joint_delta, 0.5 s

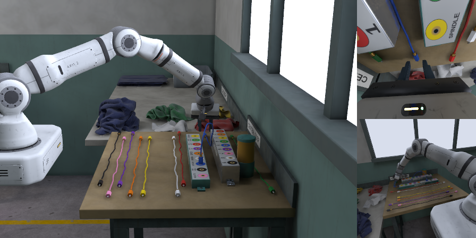R joints -26 64 61 34 44 101, 702 416 899, 6 47 -88, -99 13 0, 32. Torso joints 569. Camera 532 -1305 1420, 3 96 -27, 100 -3 0

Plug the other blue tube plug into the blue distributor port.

R502528484511496478500
